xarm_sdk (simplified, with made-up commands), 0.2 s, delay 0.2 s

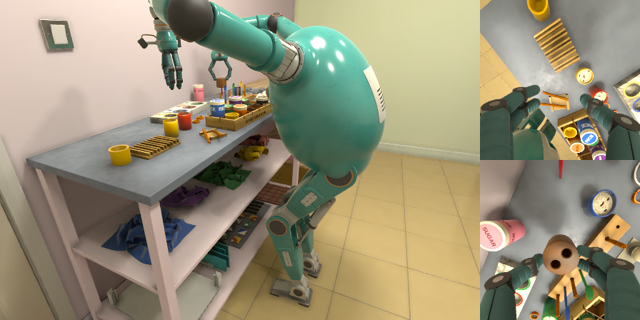R 570 -252 974, 0 -1 -100, -82 -58 1, 48, tips 0 -33 145, 12 33 146, -12 33 146. L 370 360 1044, 0 1 -100, 83 -56 -1, 61, tips 0 40 145, 12 -38 147, -12 -38 147. Base. Camera -236 1030 1167, 44 -80 -41, -88 -47 -3
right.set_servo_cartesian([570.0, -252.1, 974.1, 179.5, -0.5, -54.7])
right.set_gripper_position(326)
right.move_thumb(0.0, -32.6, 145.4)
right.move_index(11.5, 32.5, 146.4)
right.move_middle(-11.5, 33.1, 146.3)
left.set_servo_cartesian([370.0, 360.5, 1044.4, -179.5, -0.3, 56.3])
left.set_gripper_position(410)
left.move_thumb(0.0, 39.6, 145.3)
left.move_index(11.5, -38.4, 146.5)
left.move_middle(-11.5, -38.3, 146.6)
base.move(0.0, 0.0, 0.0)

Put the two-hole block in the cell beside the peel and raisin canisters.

right.set_servo_cartesian([532.1, -217.8, 1038.6, 179.6, -0.6, -53.6])
right.set_gripper_position(227)
right.move_thumb(0.0, -19.0, 142.3)
right.move_index(11.5, 22.4, 144.6)
right.move_middle(-11.5, 23.0, 144.5)
left.set_servo_cartesian([370.0, 360.4, 1044.6, -179.5, -0.3, 56.3])
left.set_gripper_position(417)
left.move_thumb(0.0, 40.1, 145.4)
left.move_index(11.5, -39.1, 146.5)
left.move_middle(-11.5, -38.6, 146.7)
base.move(-0.2, -0.2, 0.0)
